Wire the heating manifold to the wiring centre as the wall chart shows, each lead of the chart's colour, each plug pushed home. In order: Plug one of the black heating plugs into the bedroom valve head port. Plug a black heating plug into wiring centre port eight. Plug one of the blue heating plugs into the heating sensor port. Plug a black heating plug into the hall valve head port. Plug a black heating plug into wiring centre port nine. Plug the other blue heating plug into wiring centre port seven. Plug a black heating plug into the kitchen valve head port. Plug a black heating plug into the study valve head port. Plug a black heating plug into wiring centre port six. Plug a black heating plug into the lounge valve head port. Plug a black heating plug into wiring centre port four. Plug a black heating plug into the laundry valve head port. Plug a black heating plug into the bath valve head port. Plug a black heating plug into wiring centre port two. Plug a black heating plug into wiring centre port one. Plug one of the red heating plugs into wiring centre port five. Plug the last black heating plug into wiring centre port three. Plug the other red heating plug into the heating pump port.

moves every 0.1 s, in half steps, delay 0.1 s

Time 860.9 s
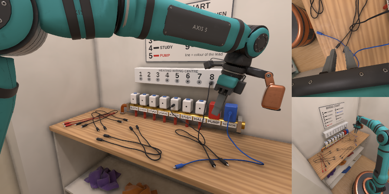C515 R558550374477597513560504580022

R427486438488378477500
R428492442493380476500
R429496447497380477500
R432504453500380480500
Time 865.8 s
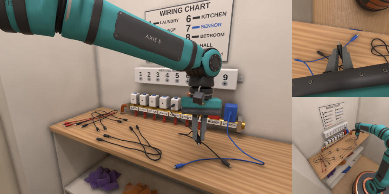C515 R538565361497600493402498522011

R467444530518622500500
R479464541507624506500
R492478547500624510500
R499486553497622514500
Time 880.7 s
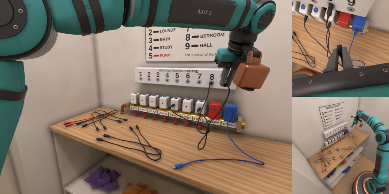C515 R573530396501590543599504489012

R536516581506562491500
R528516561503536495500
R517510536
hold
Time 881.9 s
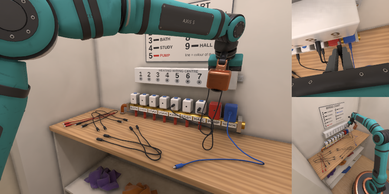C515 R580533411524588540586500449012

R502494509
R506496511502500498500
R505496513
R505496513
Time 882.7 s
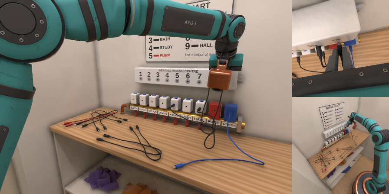C515 R582533414524588541586500449012

R507496516
hold
hold
R500498502
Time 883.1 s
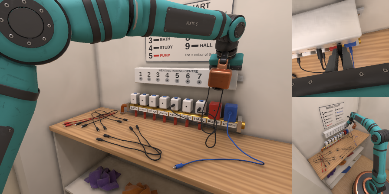C515 R583533415524588540586500449012

R498498502
hold
hold
R498496500500500500500
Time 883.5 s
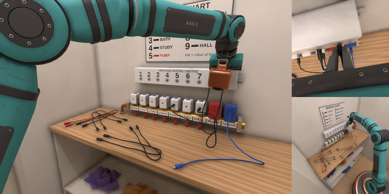C515 R583533415524588540586500449012

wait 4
R496496499500500500500
hold
hold
hold
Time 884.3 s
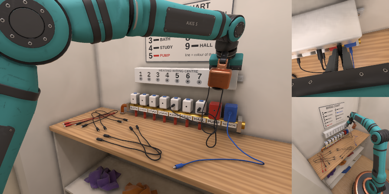C515 R583533415524589540586500449012

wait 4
R496496499500500500510
hold
hold
R498496498
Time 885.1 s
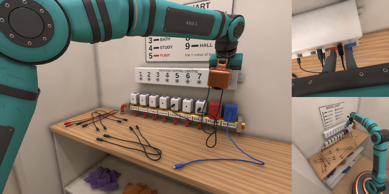C515 R583533415524589540586500449022

hold
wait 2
R496494497
R490478490502498498500
R479458475502492498500
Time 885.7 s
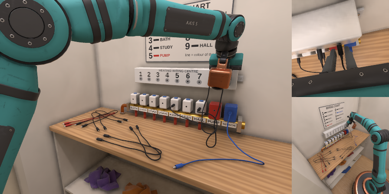C515 R583533415524589540586500449022

R450442447500470498500
R420442420496444499500
R392466402492416498500
R377496395490396498500
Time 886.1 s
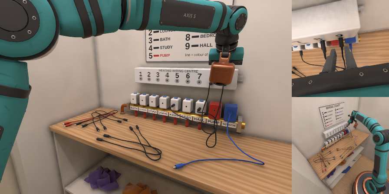C515 R579528411522588542589499455022

R370526396489382496500
R370546400489376494500
R373562404489374494500
R374574409491374492500
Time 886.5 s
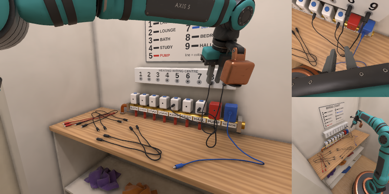C515 R560528394498591542599496513022

R381584412491372492500
R387592413493372493500
R400600418495372495500
R414608421496372499500
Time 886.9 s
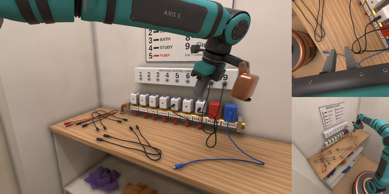C515 R542540381478593530570494571022

R438620426496374507500
R461630433495376513500
R487634446492388519500
R504632460490404518500
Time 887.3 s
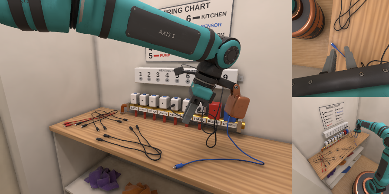C515 R531555371466593512520495598022

R512612480491432514500
R513586495494456509500
R508554502
hold
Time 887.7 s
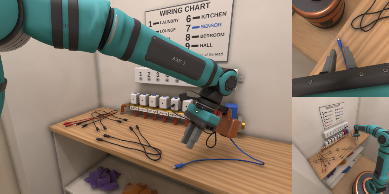C515 R532576366457589487469499595022

hold
R500500502500500500500
hold
hold
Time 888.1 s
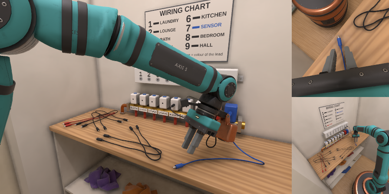C515 R533580366457589485466499594022

R481512492
R466526485500498500500
R459542481
R462550484
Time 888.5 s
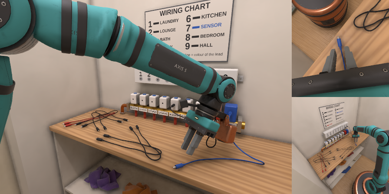C515 R531581366456589485466499594022

R476552489
R487548495
R493536496
R496524499
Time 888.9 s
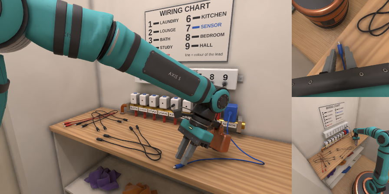C515 R527589364456589485465499594022

hold
hold
R498500500
hold
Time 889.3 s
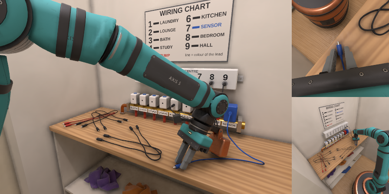C515 R527593364456589485465499594022

hold
hold
hold
R498498500500500500478
hold
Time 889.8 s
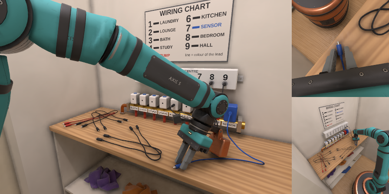C515 R527593364456589485465499594022

hold
hold
R496490497
R495468497502504498500
R489436496505516497500
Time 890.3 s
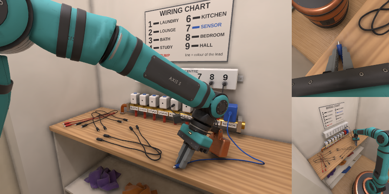C515 R527592364456589485465499594012

R479394504509542494500
R473362513514570491500
R476346530517594487500
R486344546515612487500
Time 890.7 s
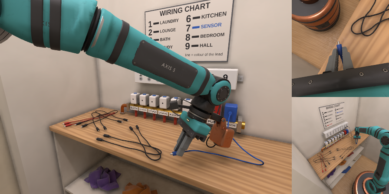C515 R525581364457590495480496598012

R503354566510620490500
R520362580507624495500
R536372593505624503500
R548376602505626507500
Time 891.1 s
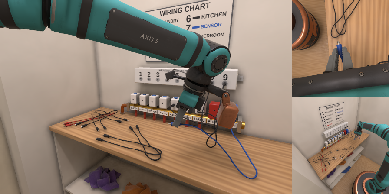C515 R525556374471592525545490589012

R558382606504626509500
R563388609506626511500
R567398612506624511500
R572412615510624512500
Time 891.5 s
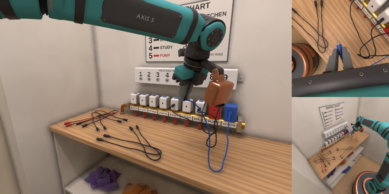C515 R534539390489591540590492542012

R575432620510624510500
R581456623513620509500
R579482622511606506500
R574502615511586504500
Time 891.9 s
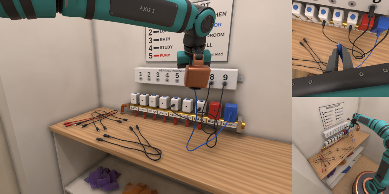C515 R546529408511589544598497480012

R560516596508558502500
R544518572
R526512544502516498500
hold
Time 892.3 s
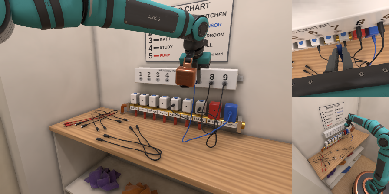C515 R555531422524588542587500451012

hold
R498498502500500500500
hold
hold
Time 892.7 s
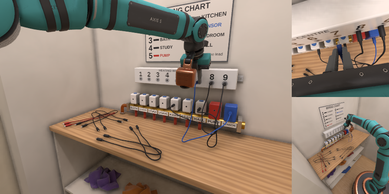C515 R557532424525588542586500449012

hold
hold
hold
hold
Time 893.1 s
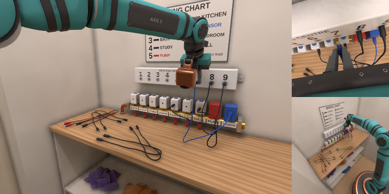C515 R557532424524588542586500449012

R500500502
R501502504
R503506507498500500500
R504504509
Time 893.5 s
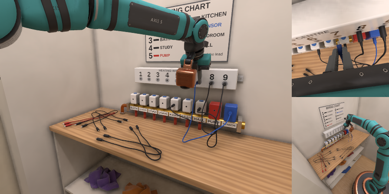C515 R557533424524588542586500449012

R504502511
R506498511500500500500
R506496511
R506496511
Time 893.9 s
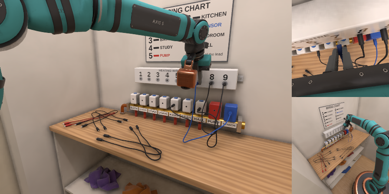C515 R558533426524588541586500449012

R504496511
R503496513
R505498513
R505498515
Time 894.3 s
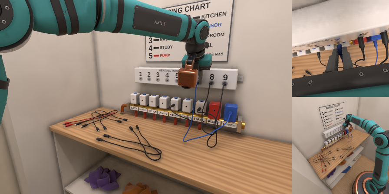C515 R559533427524588541586500449012

R507498516
hold
R504498509
R500498502
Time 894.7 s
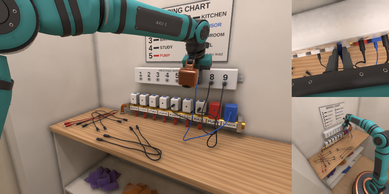C515 R560533429524588540586500449012

R498498500
hold
hold
R496496499500500500500
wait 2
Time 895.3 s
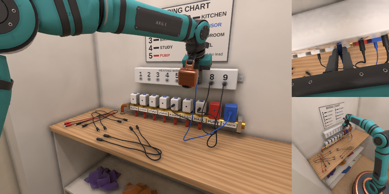C515 R560533429524588540586500449012

hold
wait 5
R496496499500500500510
hold
hold
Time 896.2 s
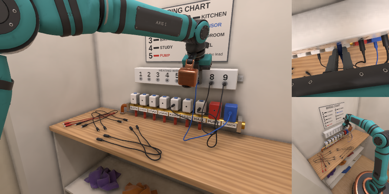C515 R560533429524588540586500449021

hold
hold
R498498498
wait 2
R490476490502498498500
R477458481502496498500
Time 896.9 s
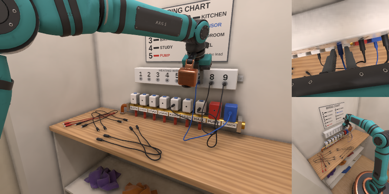C515 R559533429524588540586500449022

R441442471502488498500
R401446467500478500500
R362476476500468500500
R340514485500460500500
